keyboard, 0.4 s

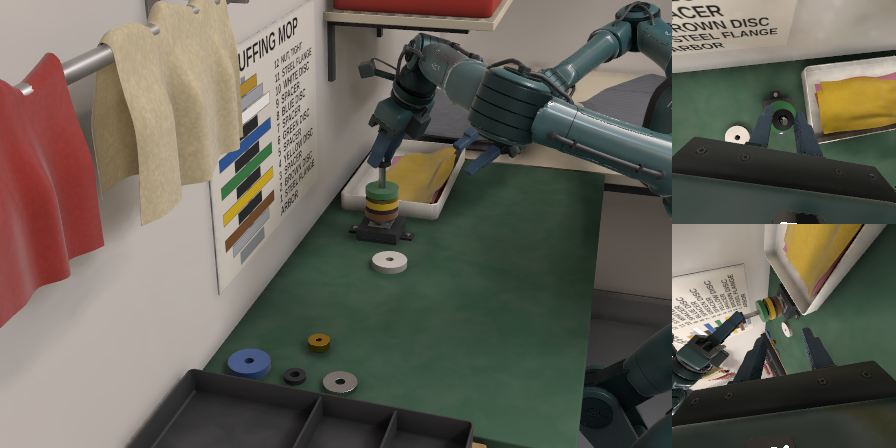R 230 587 1451, -76 46 -45, 40 89 24, 50. L 71 550 1369, -34 90 27, 61 0 79, 29. Base. Camera 700, -1 44 90, 100 1 0

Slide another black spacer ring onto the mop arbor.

L> f4 x3
